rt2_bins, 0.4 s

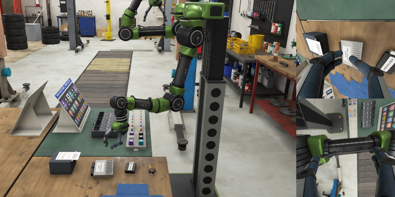R 257 -222 1501, 0 0 -100, 100 0 0, 126, tips 0 -75 146, 12 74 147, -12 74 147. L 516 454 899, 49 15 -86, -87 7 -48, 15, tips 0 17 145, 12 -15 147, -12 -15 147. Base. Camera 358 1816 1647, -3 -94 -33, -100 2 2

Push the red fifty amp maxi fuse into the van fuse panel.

0 128 128 128 128 128 128 0 128 128 128 128 128 128 128 128 128 119 89 126 133 126 68 224 128 128 128 128 128 128 128 128 128 128 128 128
